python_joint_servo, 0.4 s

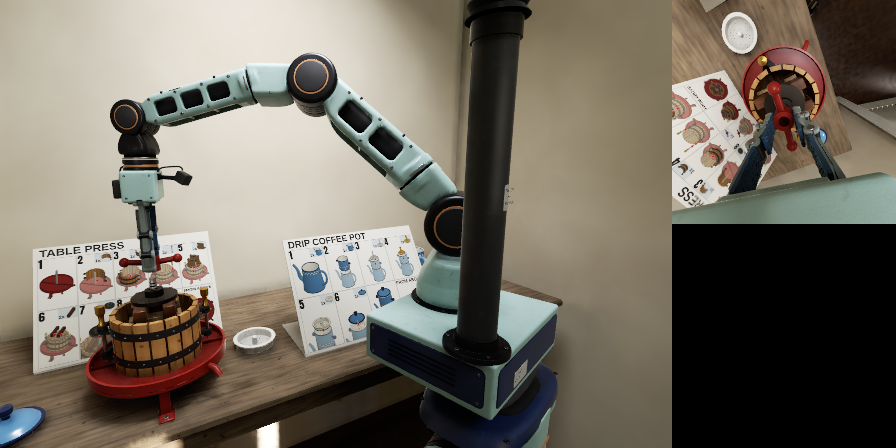R joints -29 41 18 64 -12 75 -18, 503 385 280, 0 1 -100, -90 43 0, 31. Torso joints 389. Base. Camera -274 579 481, 72 -67 -19, -68 -73 -1
arm.servo_j([-0.507, 0.722, 0.318, 1.123, -0.209, 1.314, -0.321])
arm.gripper.move(0.031)
torso.move(0.389)
base.move(0.000, 0.000, 0.000)

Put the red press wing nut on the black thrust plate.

arm.servo_j([-0.509, 0.729, 0.316, 1.141, -0.211, 1.289, -0.316])
arm.gripper.move(0.000)
